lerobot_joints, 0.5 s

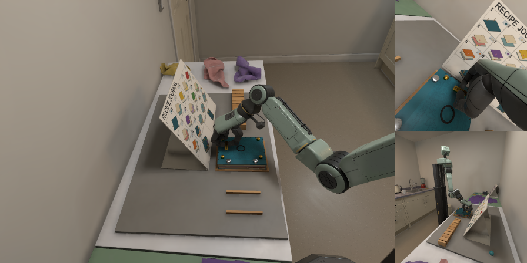R joints 50 23 90 31 -88 -49, 540 -374 58, 2 0 -100, 100 8 2, 1, tips 23 40 129, 24 68 132, 8 52 83, -13 49 73. Torso joints 685. Base. Camera 499 372 817, 15 -73 -67, -99 -12 -8
{"j1.pos": 50.4, "j2.pos": 22.9, "j3.pos": 89.5, "j4.pos": 30.6, "j5.pos": -88.2, "j6.pos": -49.3, "grip.pos": 1, "thumb_x.pos": 23.2, "thumb_y.pos": 40.1, "thumb_z.pos": 128.9, "index_x.pos": 24.4, "index_y.pos": 67.8, "index_z.pos": 131.5, "middle_x.pos": 7.9, "middle_y.pos": 52.3, "middle_z.pos": 82.7, "ring_x.pos": -13.3, "ring_y.pos": 49.3, "ring_z.pos": 73.0, "t1.pos": 684.6, "forward.pos": 0.0, "left.pos": 0.0, "turn_left.pos": 0.0}

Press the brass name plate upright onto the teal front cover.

{"j1.pos": 50.2, "j2.pos": 22.6, "j3.pos": 88.4, "j4.pos": 30.9, "j5.pos": -87.2, "j6.pos": -50.5, "grip.pos": 0, "thumb_x.pos": 23.8, "thumb_y.pos": 43.3, "thumb_z.pos": 127.3, "index_x.pos": 24.7, "index_y.pos": 65.2, "index_z.pos": 130.2, "middle_x.pos": 7.8, "middle_y.pos": 52.3, "middle_z.pos": 82.6, "ring_x.pos": -13.3, "ring_y.pos": 49.3, "ring_z.pos": 72.9, "t1.pos": 684.6, "forward.pos": 0.0, "left.pos": 0.0, "turn_left.pos": 0.0}
